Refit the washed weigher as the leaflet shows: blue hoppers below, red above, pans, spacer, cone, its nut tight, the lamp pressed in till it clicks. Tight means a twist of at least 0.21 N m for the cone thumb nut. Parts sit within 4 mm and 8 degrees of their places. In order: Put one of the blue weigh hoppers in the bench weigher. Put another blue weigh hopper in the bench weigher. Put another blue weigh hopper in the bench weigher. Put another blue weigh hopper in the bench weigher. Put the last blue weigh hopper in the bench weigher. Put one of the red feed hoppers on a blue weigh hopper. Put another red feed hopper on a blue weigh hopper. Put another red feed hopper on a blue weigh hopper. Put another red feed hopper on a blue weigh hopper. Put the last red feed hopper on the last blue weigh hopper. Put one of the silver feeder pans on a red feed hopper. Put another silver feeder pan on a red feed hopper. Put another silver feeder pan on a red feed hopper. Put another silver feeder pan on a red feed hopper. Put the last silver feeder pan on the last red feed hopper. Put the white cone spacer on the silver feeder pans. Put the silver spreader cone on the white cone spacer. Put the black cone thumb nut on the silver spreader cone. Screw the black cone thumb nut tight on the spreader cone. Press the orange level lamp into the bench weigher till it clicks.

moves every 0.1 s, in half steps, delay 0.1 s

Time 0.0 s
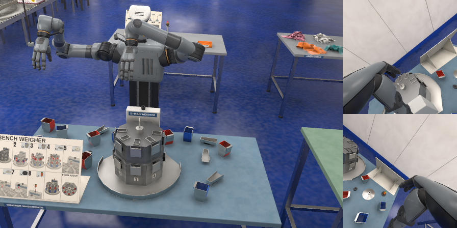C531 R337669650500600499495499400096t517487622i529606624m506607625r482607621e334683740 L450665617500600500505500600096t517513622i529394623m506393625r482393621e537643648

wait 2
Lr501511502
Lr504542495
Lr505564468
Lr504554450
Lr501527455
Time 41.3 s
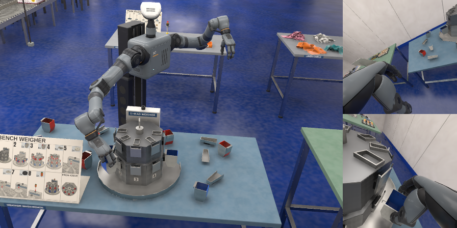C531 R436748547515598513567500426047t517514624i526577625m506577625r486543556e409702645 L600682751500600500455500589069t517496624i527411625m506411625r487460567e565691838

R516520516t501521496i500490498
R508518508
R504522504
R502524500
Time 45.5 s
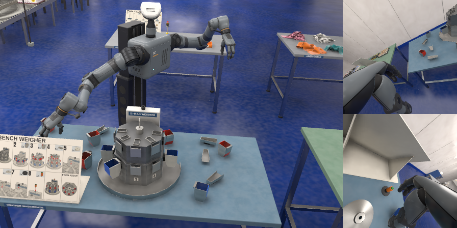C531 R350752598482597519428500431069t517504624i527589625m506589624r487540566e384715697 L600682751500600500455500589069t517496624i527411625m506411625r487460567e565691838

R413526542508534508500e498494488
R417524544508530506500
R429520543506522504500
R447514533504514502500
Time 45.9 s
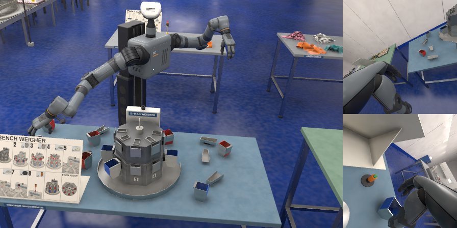C531 R331757608484594529413500451069t517504624i527589625m506589624r487540566e384714694 L600682751500600500455500589069t517496624i527411625m506411625r487460567e565691838

R472508519502506502500
R490504506
R500500500
hold
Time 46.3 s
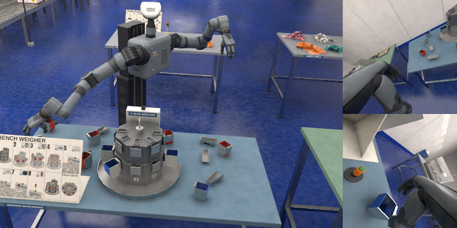C531 R324760612485594532410500457069t517504624i527589625m506589624r487540566e383713694 L600682751500600500455500589069t517496624i527411625m506411625r487460567e565691838

R500504500
R502526502
R504548502
R502556500
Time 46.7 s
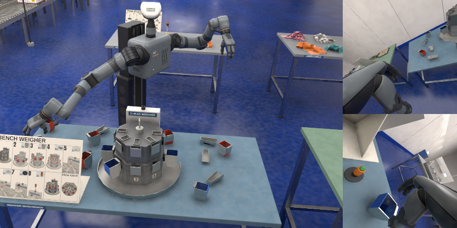C531 R324762612485594531410500456069t517504624i527589625m506589624r487540566e384714694 L600682752500600500455500589069t517496624i527411625m506411625r487460567e565691838

R502554500
R500538500
R500522500
hold
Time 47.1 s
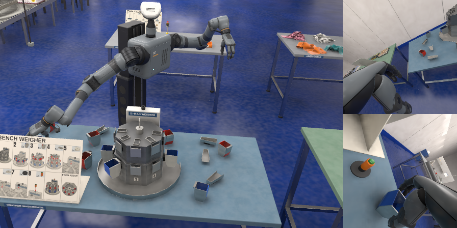C531 R324772613485594532410500457069t517504624i527589625m506589624r487540566e386717693 L600682751500600500455500589069t517496624i527411625m506411625r487460567e565691838

hold
R500500500
R500500500500502500500
hold
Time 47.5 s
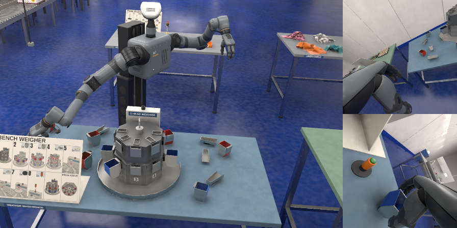C531 R324774612485594532410500457069t517504624i527589625m506589624r487540566e386718693 L600682751500600500455500589069t517496624i527411625m506411625r487460567e565691838

hold
Rt500503500i500497500m500497500
Rt500509500i499492500m500491500
Rt500512500i499488500m500488500
Rt500512500i499488500m500488500
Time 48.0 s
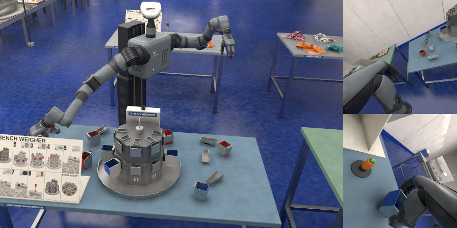C531 R324773612485594532410500457059t517509624i527584625m506584624r487540566e387718692 L600682751500600500455500589069t517496624i527411625m506411625r487460567e565691838

Rt500510500i499489500m500489500
Rt500501500i500499500m500499500
Rt501510499i500497499m500498499r500500498
Rt501518497i500494499m500495498r500500497
R500498502t501520497i499492499m500492498
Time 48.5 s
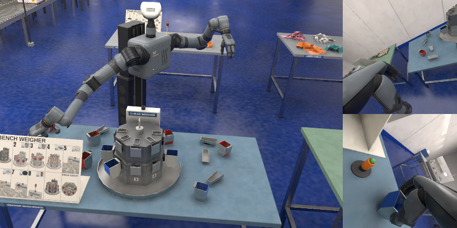C531 R324773612485594532410500457049t517513624i526578625m506578625r487540566e387718692 L600682751500600500455500589069t517496624i527411625m506411625r487460567e565691838

R500484500t501521497i499489499m500489498r500500497
R500466498i499488498r500500497
R500440490
R502420484m500489497r500500497e482472494
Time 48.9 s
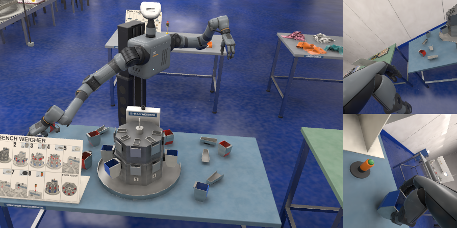C531 R324770612485594532410500457047t517515624i526578625m506578625r487540562e386717693 L600682751500600500455500589069t517496624i527411625m506411625r487460567e565691838

R504404478e480466486
R506398476500502500500e482466480
R510396478t502521496r500501498e484466478
R510396484502502500500e486466480
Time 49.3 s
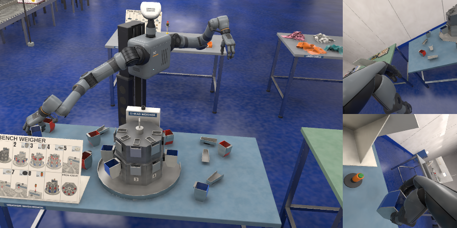C531 R325751608485594531409500458047t516514624i526577625m506577625r487540559e382711691 L600682751500600500455500589069t517496624i527411625m506411625r487460567e565691838

R506396492502504500500e486462482
R502396498r500501498
R500394502500502500500
R498396504500502500500
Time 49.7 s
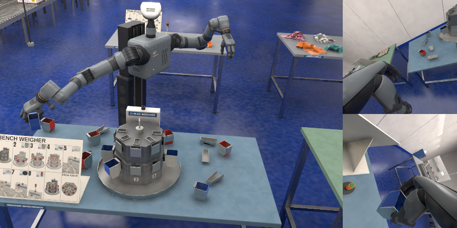C531 R326729606485594532409500459047t517514624i526577625m506577625r487542558e379703687 L600682751500600500455500589069t517496624i527411625m506411625r487460567e565691838

R496398512
R496404520e496480488
R493424528e498490496
R493450530
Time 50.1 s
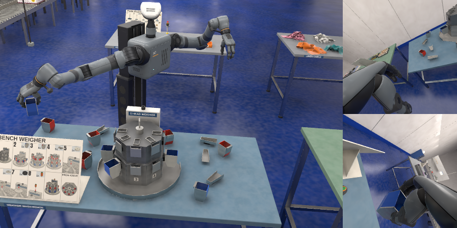C531 R326707609486594532408500460047t517514624i526577625m506577625r486542556e377696684 L600682751500600500455500589069t517496624i527411625m506411625r487460567e565691838

R496472522
hold
R500498500
hold
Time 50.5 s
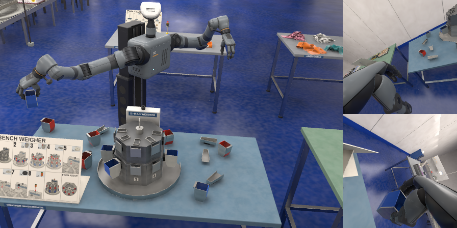C531 R325700613486594532408500460047t517514624i526577625m506577625r486542556e377695685 L600682752500600500455500589069t517496624i527411625m506411625r487460567e565691838

R500498500
B506500506
B516500516
B528501528
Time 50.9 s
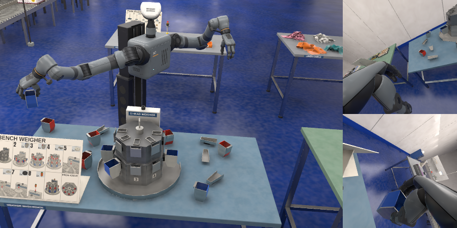C531 R325700612486594532408500460047t517514624i526577625m506577625r486542556e378695685 L600682752500600500454500589069t517496624i527411625m506411625r487460567e565691838

R512496492 B539501539
R512496493 L510506499 B548502548
B556503555
B561504560
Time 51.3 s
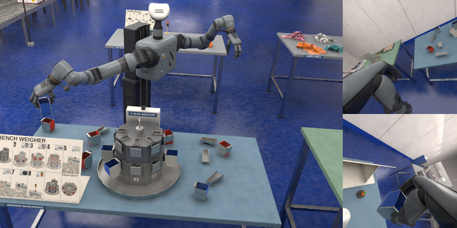C531 R349701594483594531412500452047t517514624i526577625m506577625r486542556e399695668 L611682756500600500447500585069t517496624i527411625m506411625r487460567e570691840

R504496501 L504500503 B565504561
B566504561
B566504562
R501498503 B563504560
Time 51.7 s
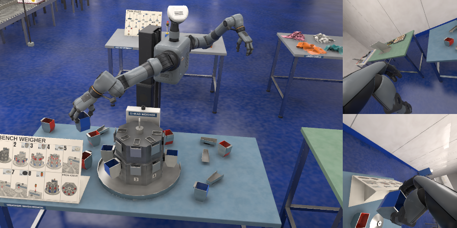C531 R405700563478594527422500437047t517514624i526577625m506577625r486542556e441695644 L633682771500600500432500574069t517496624i527411625m506411625r487460567e576691846

B558503555
B551503547
B542502539
Rt503521497i499490499r500501500 B532501529
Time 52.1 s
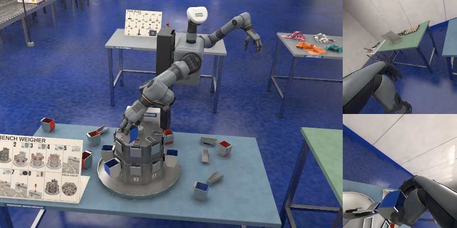C531 R469700542472593523436500423047t517514624i526577625m506577625r486542556e482695630 L653683790500600500420500559069t517496624i527411625m506411625r487460567e582691851

R492500502 L494498499 B521501517
R489500503 B509501507
L494496499
hold
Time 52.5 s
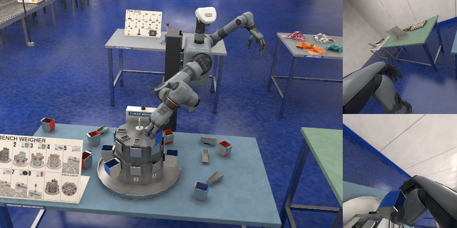C531 R491700539471593521441499419047t518514624i526577625m506577625r486543556e499695627 L659683797500600500416500554069t517496624i527411625m506411625r487460567e584691854

hold
hold
hold
hold
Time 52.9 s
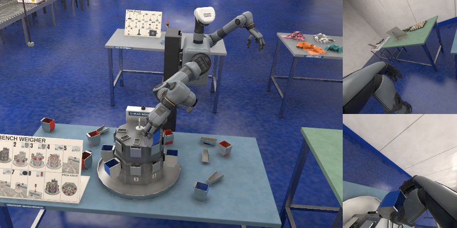C531 R489701539472594521441500420047t518514624i526577625m506577625r486543556e498695627 L658682796500600500416500554069t517496624i527411625m506411625r487460567e585691854

hold
hold
hold
R483512490 B500500500
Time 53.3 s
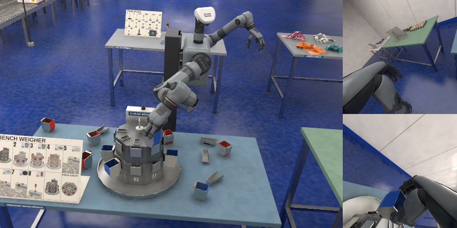C531 R489700539472594521441500419047t518514624i526577625m506577625r486543556e498695627 L658682796500600500416500554069t517496624i527411625m506411625r487460567e584691854

R461528476t501521496e509510496
R442546465e515512490
R434558458e513506489
R429566455
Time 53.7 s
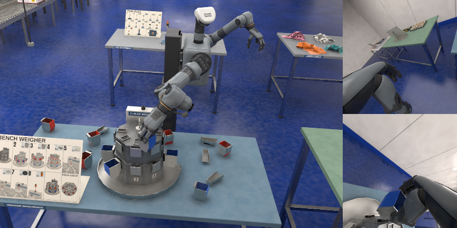C531 R483706534472594521441500419047t518514624i526577625m506577625r486543556e500697626 L658682797500600500416500554069t517496624i527411625m506411625r487460567e584691854

R435570453
R444576457
R455586459
R474594466497502501500
